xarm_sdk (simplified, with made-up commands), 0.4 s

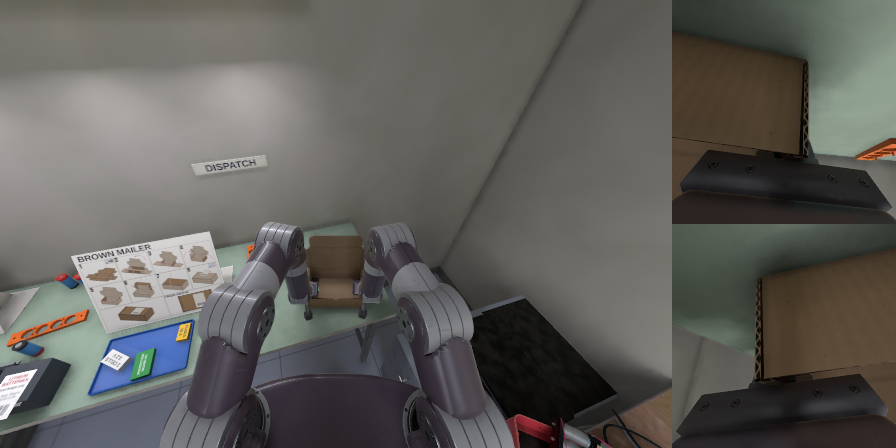R 515 -106 26, 59 0 -81, 0 100 0, 14. L 509 114 27, 59 0 -80, 0 100 0, 13. Base. Camera 21 1 845, 72 0 -69, 1 -100 0
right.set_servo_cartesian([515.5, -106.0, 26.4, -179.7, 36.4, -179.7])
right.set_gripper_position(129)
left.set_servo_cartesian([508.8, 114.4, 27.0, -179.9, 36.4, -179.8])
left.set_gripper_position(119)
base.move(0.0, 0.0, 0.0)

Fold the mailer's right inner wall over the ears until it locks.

right.set_servo_cartesian([515.8, -106.7, 11.1, -179.8, 37.5, -180.0])
right.set_gripper_position(111)
left.set_servo_cartesian([509.4, 115.4, 25.2, -180.1, 37.5, -180.0])
left.set_gripper_position(37)
base.move(0.0, 0.1, 0.0)
